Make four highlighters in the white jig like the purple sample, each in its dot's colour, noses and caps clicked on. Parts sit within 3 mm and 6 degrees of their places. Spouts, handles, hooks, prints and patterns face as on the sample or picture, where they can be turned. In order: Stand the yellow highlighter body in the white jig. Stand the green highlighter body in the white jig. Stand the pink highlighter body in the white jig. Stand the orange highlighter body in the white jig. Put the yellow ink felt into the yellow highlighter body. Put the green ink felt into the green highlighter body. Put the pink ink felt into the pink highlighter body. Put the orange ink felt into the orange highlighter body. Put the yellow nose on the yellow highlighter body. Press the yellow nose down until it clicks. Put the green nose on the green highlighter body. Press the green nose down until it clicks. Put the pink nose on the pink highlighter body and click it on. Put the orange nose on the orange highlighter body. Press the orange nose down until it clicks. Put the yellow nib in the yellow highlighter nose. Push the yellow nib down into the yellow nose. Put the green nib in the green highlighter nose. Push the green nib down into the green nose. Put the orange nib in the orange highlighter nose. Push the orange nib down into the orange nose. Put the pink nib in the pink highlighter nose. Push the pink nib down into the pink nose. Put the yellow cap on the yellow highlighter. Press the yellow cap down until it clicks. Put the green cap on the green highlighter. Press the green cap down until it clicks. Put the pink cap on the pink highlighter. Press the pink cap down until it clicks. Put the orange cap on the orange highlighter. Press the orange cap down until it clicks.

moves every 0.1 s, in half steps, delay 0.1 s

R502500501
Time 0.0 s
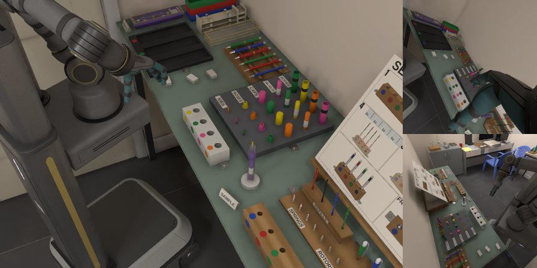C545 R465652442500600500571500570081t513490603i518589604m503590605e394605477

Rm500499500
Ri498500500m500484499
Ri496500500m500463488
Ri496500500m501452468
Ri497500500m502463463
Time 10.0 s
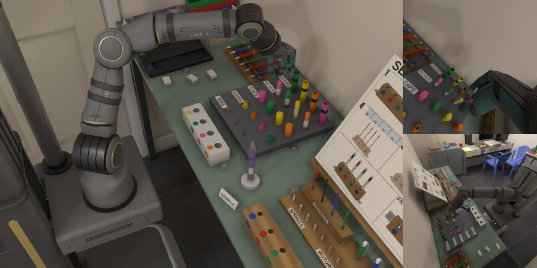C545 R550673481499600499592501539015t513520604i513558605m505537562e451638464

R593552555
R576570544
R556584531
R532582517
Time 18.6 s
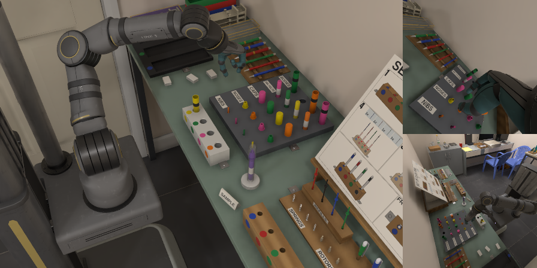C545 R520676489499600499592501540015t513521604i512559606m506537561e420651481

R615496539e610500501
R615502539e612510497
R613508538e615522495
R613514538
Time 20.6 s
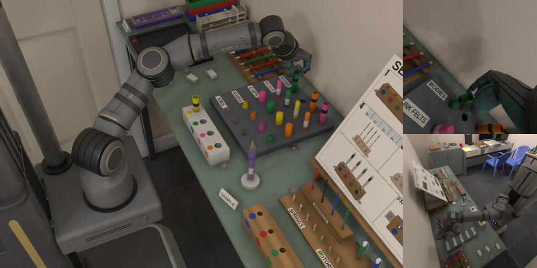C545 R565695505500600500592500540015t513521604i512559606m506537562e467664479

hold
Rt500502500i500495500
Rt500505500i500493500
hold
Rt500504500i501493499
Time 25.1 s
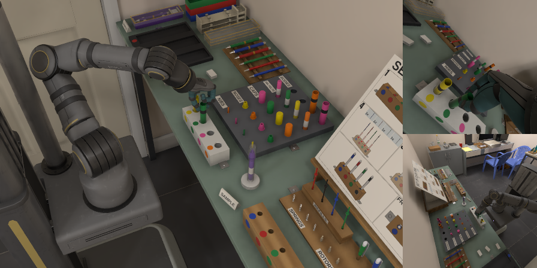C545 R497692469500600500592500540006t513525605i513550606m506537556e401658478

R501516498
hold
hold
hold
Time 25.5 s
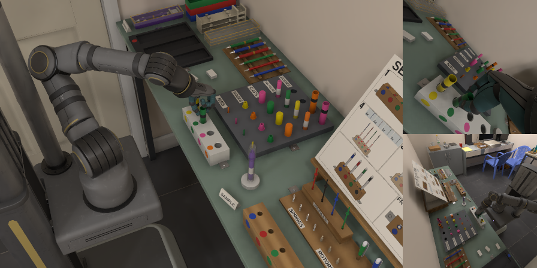C545 R497695469500600500592500540006t513524605i513550606m506537556e400659478

R503500499t500503499i500497499
R503498499t500501500i500500501
Rt500499500i500501500
R503492499t500498500i500501500
R503464499t500497500i500502499
R510434498t500497500i499503499e520486501
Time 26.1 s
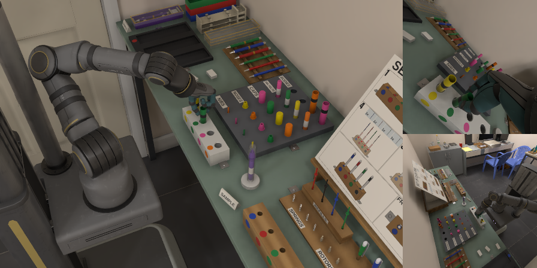C545 R497694469500600500592500540009t513523605i513552606m506537556e400659478

R543424500t500495500i500508499m500500502e550464503
R579434500t500497500i500507500m500500504e580446501
R608452500t500499500i500505500m500500504e601436492
R622464500t500501500i500501500m500499503e608440484
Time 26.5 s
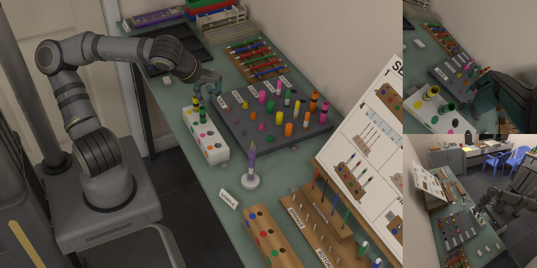C545 R504682469500600499592500540016t513519605i513558605m506537558e408653478

R625474502m499500502e610450478
R627482503e611462477
R628488501m500500501e614474476
R630492502m500500501e618488476
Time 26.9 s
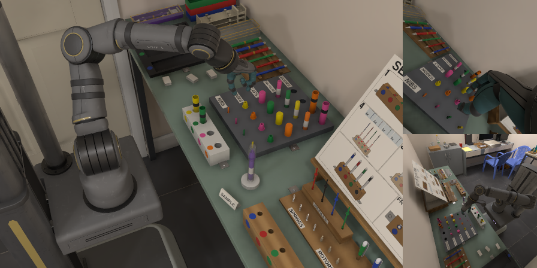C545 R525677470499600499592501540016t513520605i513559606m505536561e428643475

R630496502e619504479
R629500504e623522480
R629506504
R627512503
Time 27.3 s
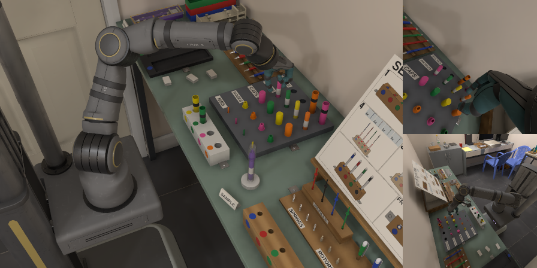C545 R549675470499600499592501540015t513520605i513559606m505536562e451643471

R628524501
R621538502
R597566501
R568588499
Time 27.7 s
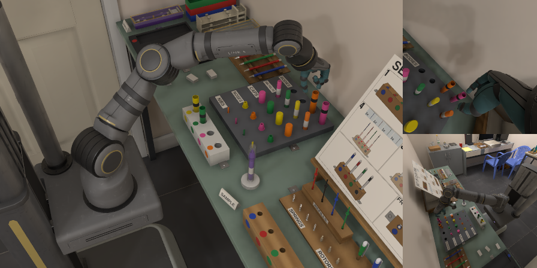C545 R571679471499600499592501540015t513520605i513559606m505536562e474653463

R538588501
R517570502
R504540500
hold
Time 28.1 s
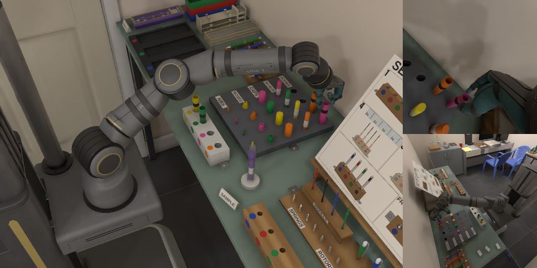C545 R580693471500600500592500540015t513520605i513559606m505536562e481661461

hold
hold
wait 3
R498500499
hold
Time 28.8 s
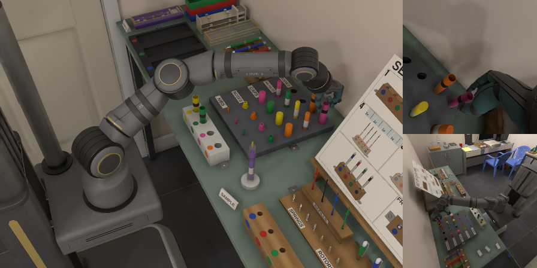C545 R581695471500600500592500540015t513520605i513559606m505536562e481661462

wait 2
Rt500503500i500497500
Rt500505500i500494500
Rt500505500
Rt499505500i500494500
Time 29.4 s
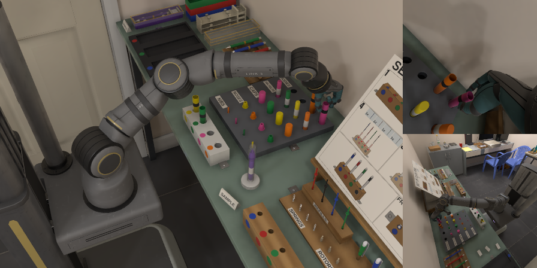C545 R580695471500600500592500540012t513522605i513557606m505536562e480661462

Rt499505500i500494500
Rt500503500
Rt501504498i501495498
Rt501506498i501494498m500500498
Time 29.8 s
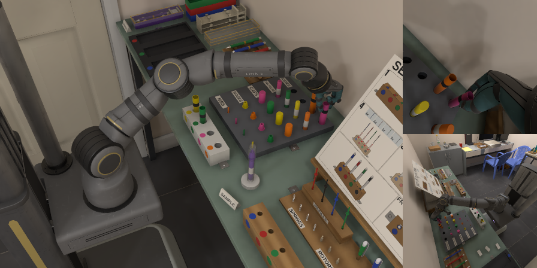C545 R580695471500600500592500540007t512525605i513552606m505536562e480661462

Rt501508498i501493498m500500497
Rt501509498i501493498
Rm500500497
hold
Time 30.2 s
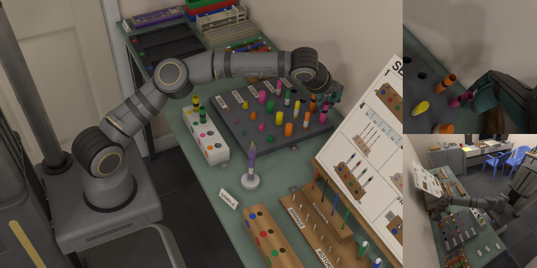C545 R580695471500600500592500540006t513526605i513552606m505537560e480661462

Rt500507499m500500497
Rt501506499i501494499
Rm500500499
hold
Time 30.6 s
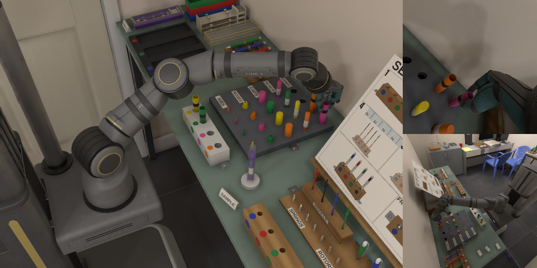C545 R580695471500600500592500540006t513525605i513552606m505537557e480661462

Re499492506
Re497484510
Re496474512
R500502500e496470512
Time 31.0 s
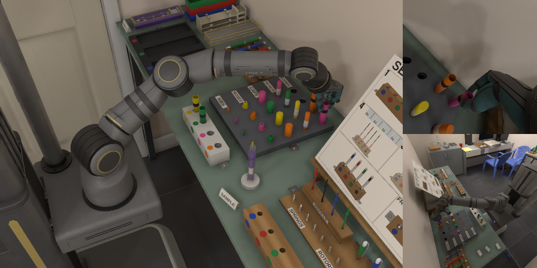C545 R580695471500600500592500540006t513525605i513552606m505537557e480660463

Re496466512
Re499466511
Re499464511
Re499466511
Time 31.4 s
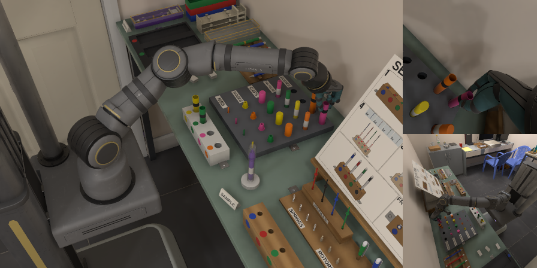C545 R580695471500600500592500540006t513525605i513552606m505537557e480654465

Re500468509
Re499472506
R501498498e500478504
Re501484503
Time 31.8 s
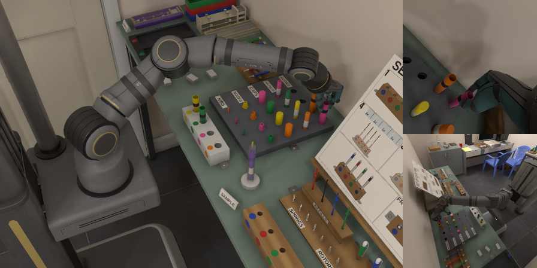C545 R580695471500600500592500540006t513525605i513552606m505537557e480648467

hold
hold
hold
R501456498
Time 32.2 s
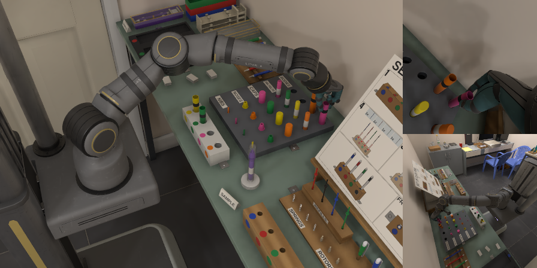C545 R580695471500600500592500540006t513525605i513552606m505537557e480646467

R496414498500502500500
R476388494
R449394489
R418418484
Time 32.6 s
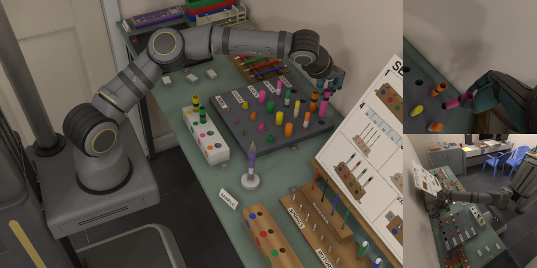C545 R578681470500600500592500539006t513525605i513552606m505537557e478642466

R393444480
R376470478
R370486477
R371500476e379448507
